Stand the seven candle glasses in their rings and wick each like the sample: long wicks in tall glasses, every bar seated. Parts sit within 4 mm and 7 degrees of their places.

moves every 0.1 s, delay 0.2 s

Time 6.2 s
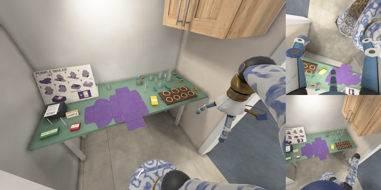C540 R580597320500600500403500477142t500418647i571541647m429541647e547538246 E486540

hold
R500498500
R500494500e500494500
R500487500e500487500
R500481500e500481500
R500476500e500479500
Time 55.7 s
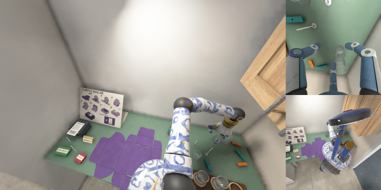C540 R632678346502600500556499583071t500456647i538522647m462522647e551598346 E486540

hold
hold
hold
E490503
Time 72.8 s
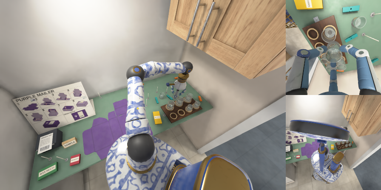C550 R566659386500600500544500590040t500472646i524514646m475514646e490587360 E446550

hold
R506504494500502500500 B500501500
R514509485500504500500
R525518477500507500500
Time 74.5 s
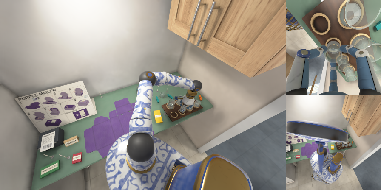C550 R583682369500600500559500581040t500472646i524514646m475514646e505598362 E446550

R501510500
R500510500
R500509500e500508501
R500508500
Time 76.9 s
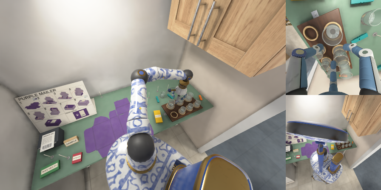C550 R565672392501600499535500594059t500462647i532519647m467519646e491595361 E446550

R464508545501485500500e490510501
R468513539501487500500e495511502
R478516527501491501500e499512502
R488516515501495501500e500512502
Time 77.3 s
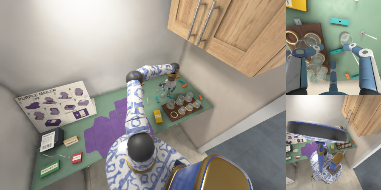C550 R550676411501600499515500599059t500462647i533519647m467519646e486599362 E446550

R496511506
hold
hold
hold
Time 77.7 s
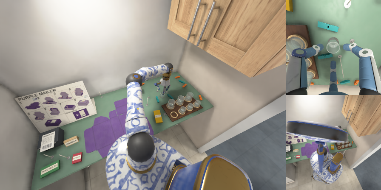C550 R547680416501600500510500599059t500462647i533519647m467519646e486603362 E446550

R501511499
R501522499
R501526499
R501522499
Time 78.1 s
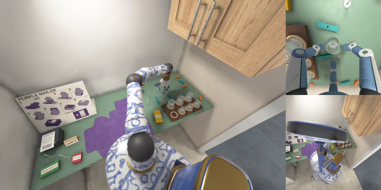C550 R547685415500600500510500599059t500462647i533519647m467519646e487605363 E446550

R500513500
R500504500
hold
hold
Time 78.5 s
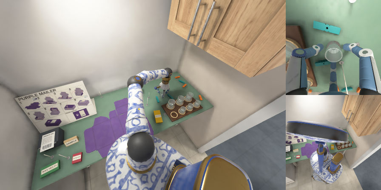C550 R547691415500600500510500599059t500462647i533519647m467519646e488608363 E446550

Rt500503500i497498500m502499500
Rt500506500i495497500m504498500
hold
Rt500506500i495497500m504498500
Rt500506500i495497500m504498500
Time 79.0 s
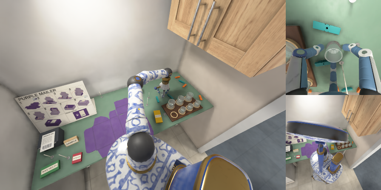C550 R547691415500600500510500599052t500466647i529517647m470518646e488607363 E446550

Rt500506500i495497500m504498500
Rt500501500i499500500m504498501
Rt500502499i498499499m500499500
Rt500506498i493495497m505497498
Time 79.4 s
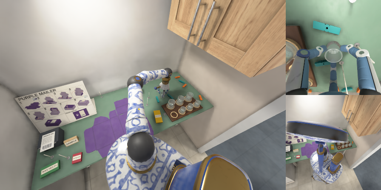C550 R547691415500600500510500599043t500471647i526515647m474515647e488607363 E446550

Rt500510496i488492495m510494495
Rt500512496i485491494m513492495
R500497500t500512496m513492495
R500494500i486491494
R500488499
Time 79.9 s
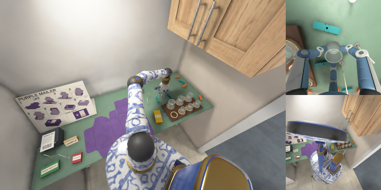C550 R547691415500600500510500599040t500473646i524514646m475515646e488607363 E446550

R501481497500499500500e496490498
R503468491500496500500e493484497
R506459482500493500500
R511456469500489500500
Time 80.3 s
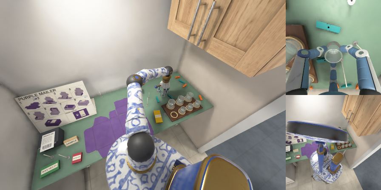C550 R548680412501600501507499600040t500473646i524514646m475515646e486603362 E446550

R515460457500485500500
R518469448499482500500e493470491
R519478443499481500500e496474491
R521486440499480500500e502477492
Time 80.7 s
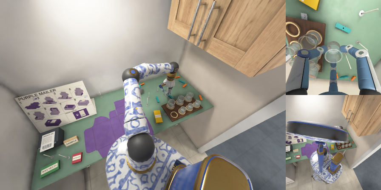C550 R553667397501600501488499599040t500473646i524514646m475515646e482589359 E446550

R521494439499479500500e507479493
R520506443499480500500e511488497
R517518451499483500500e514495500
R513530464498487499500
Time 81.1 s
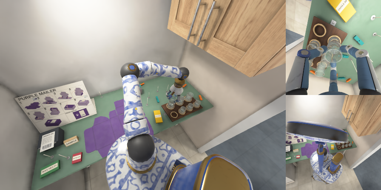C550 R562665370500600502457499590040t500473646i524514646m475515646e484580356 E446550

R509537476498491499500
R505535487
R502527494500498500500e506514506
R500514498
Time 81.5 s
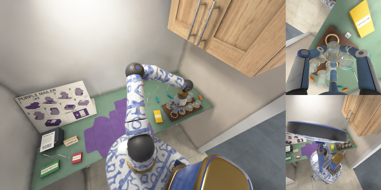C550 R565679361501600500448500585040t500473646i524514646m475515646e490583358 E446550

hold
hold
R500499500
R500500500
R500504499
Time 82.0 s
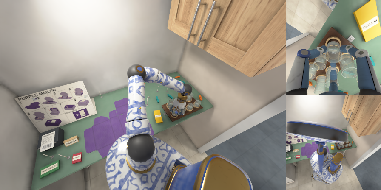C550 R565681361501600500447500585040t500473646i524514646m475515646e491585359 E446550

R500508498500500499500
R500510498
R500510499
R500509500
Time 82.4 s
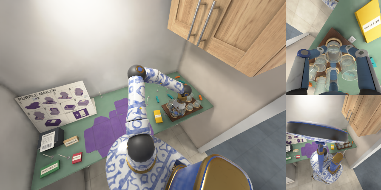C550 R565684360501600500447501585040t500473646i524514646m475515646e491587359 E446550

R500507500
R500505500
hold
hold
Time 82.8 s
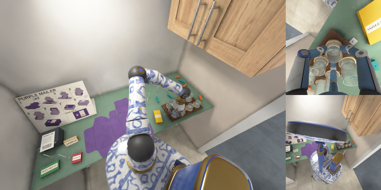C550 R565687360501600500447501585040t500473646i524514646m475515646e492588360 E446550

Rt500506498i493495498m507496498
R500499500t500501500i499500500m501500500
Rt500499500i501500500m499500500
Rt500498500i501501500m499501500
Rt500498500i502501500m498501500
R500498500t500498500i502501500m498501500
R499489500t500493500i505503500m495503500
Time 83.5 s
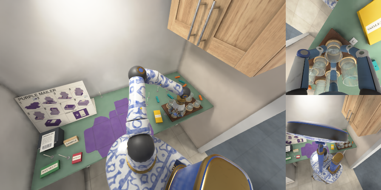C550 R565687360501600500447501585045t500470647i526516647m473516647e492588360 E446550

R496479501m496502500e492489496
R482475503501501501500i504502500m498501500e480486493
R465477505502501501500
R448484507502501501500
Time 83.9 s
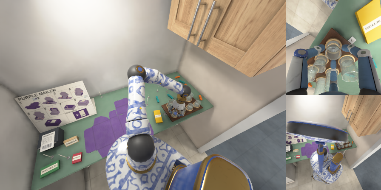C550 R562680361501600501448500585056t500464647i531518647m469518647e487584358 E446550

R437491508502501501500e447483478
R433496507502501502500e445487474
R432498505502501502500e447489470
R432500502502501502500e449489465
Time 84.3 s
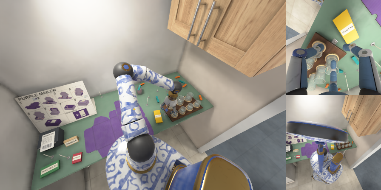C550 R538676364500600504449496586057t500463647i532519647m469518647e466577349 E446550

R431500501503501502500e452488460
R431500499503500502500e456490456
R432499497503500502500e459491452
R432499494502501503500e463493450
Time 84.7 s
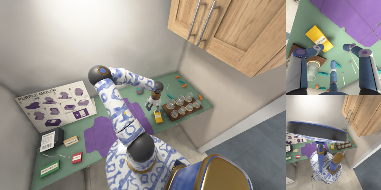C550 R510675365499600509450492586057t500463647i532519647m469518647e445572332 E446550

R432499492502501503500
R432500491503501502500
R433500488503501502500e477496443
R433499486503501502500e482498442
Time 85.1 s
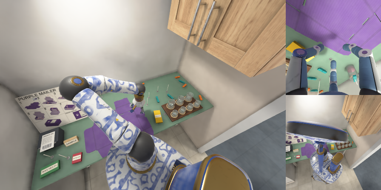C550 R485675363497599512452488587057t500463647i532519647m469518647e431569310 E446550

R434499484503501503500e487498442
R434499481503501503500e493500444
R434499479e496500446
R436500477502501502500e499502449
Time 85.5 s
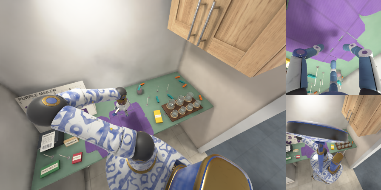C550 R457675357494598517454483587057t500463647i532519647m469518647e425569285 E446550

R437500475503501502500e501506450
R438499472503501503500e503508451
R438499470503501503500e505510455
R440500468503501502500e506511458
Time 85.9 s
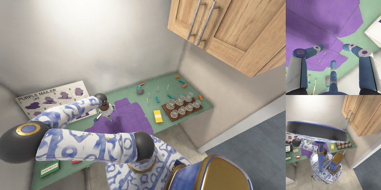C550 R427675346492597521456478587057t500463647i532519647m469518647e425572263 E446550

R441500467503501502500e506514461
R441499464503501503500e507516464
R443499462e507518467
R445499461502501502500e506520471
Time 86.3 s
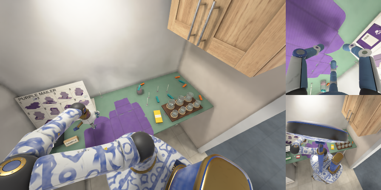C550 R401675332490596526458472586057t500463647i532519647m469518647e427578246 E446550

R445500460503501502500e506521473
R446500457503501503500e505522477
R448499456e504524480
R450499455502500502500
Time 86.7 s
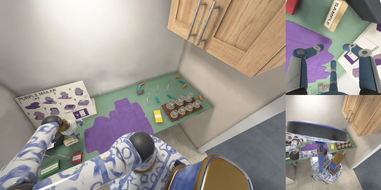C550 R381674318488595529459469586057t500463647i532519647m469518647e430587235 E446550

R451500454502501502500
R453500455502501503500e499522493
R458500458502501503500e498521496
R468500465e497517499
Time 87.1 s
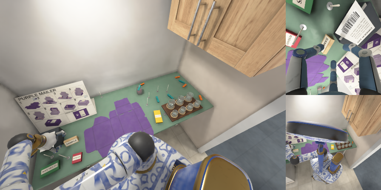C550 R359674299487594532461465585057t500463647i532519647m469518647e430597230 E446550

R478500475
R488499488500500501500
hold
hold
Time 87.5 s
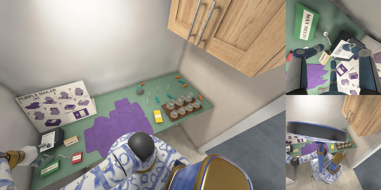C550 R347674285485593534462462585057t500463647i532519647m469518647e429603230 E446550

hold
hold
hold
R500499501
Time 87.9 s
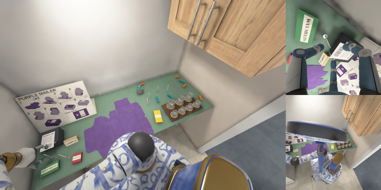C550 R346674285485593534462462585057t500463647i532519647m469518647e429602230 E446550

R499499501
hold
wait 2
R501500500501493498500t500506500i495496500m505497500
R501500500503485495500t500512500i490494500m510494500
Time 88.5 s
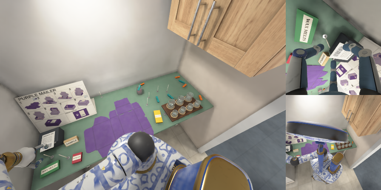C550 R346674286485593534462462585057t500463647i532519647m469518647e429602230 E446550

R500499500504474491500t500513500i489493500m510494500
R500500500506466487500t500513500i489494500m511494500e500494502
R501500500507460485500t500503499i496498499m504498499
R501500499507457484500t500507497i491495496m509495496
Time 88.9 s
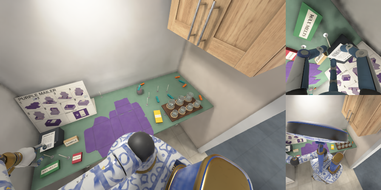C550 R346674285484593534432464564031t500478647i521512647m479512647e429600230 E446550

R501499499507456483500t500502500i497498500m503498500e500490504
R500499500507455483500t500503499i496498499m503498499
R501501499507455484500t500505498i493496497m506496497
R501501499507455484500t500499500i501500500m499500500e500490504
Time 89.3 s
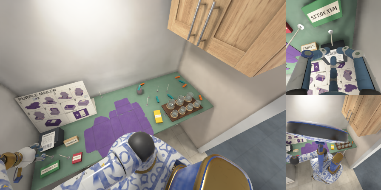C550 R347674285485593534402481507019t500482646i515509646m485509646e429596232 E446550

R501504500508456484500t500502500i497498499m502498500
R500507500507457484500t500497502i504502503m497502503
R501513499506461485500t500500501i499500500m500500501
R501518499505468488500t500498501i503502501m498501501e496505503
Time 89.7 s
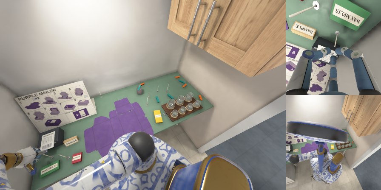C550 R347675285484593534412503452014t500484645i512507645m487508645e428592235 E446550

R500520500504480493500i502501501m499501501e496509501
R500518500502490497500e496509501
R500511500
hold
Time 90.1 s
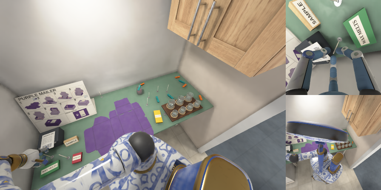C550 R347683285484593534438518423019t500482646i515509646m485509646e427594236 E446550

R501500499500500500500
R501499500
Rt500502500i497499500m503498500
Rt500505500i495498500m505497500
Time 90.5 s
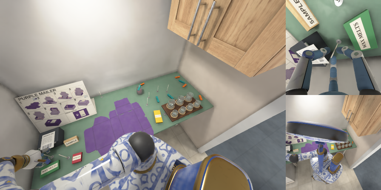C550 R347684285484593534440519422020t500482646i515509647m485509647e427595235 E446550

Ri495497500
Rt500505500i495497500m505497500
Rt500505500i495497500m505497500
Rt500504500i495497499m505497499
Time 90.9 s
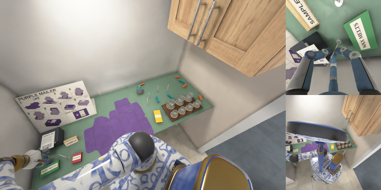C550 R347684285484593534440519422009t500487646i511506647m489506647e427595236 E446550

Rt500505500i495497499m505497499
Rt500505500i496497500m504497500
Rt500502499i497498498m504498498
Rt500502498i497498497m504497497
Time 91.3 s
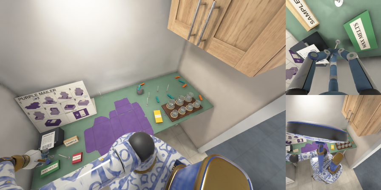C550 R347684285484593534440519422000t500491647i507504647m493504648e427595235 E446550

R500500500
R500497500i497499498
R500494500m503498498
R500491500
